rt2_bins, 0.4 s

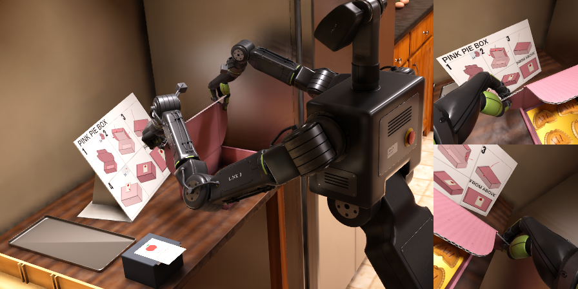R 700 -240 210, -6 -3 -100, 98 17 -7, 0, tips 15 40 124, 23 52 126, 5 53 125, -10 41 57, -22 40 52. L 647 85 208, 1 -43 -91, -99 -15 5, 0, tips 15 -38 123, 23 -51 125, 6 -52 124, -10 -41 57, -21 -41 52. Base. Camera -658 1257 992, 62 -66 -41, -75 -65 -9

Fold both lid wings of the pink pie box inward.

0 121 128 128 147 137 87 255 128 128 128 128 128 128 128 128 128 128 129 127 128 129 127 120 125 128 119 132 167 254 128 128 128 128 128 128 128 128 128 128 127 127 128 127 127 128 128 128
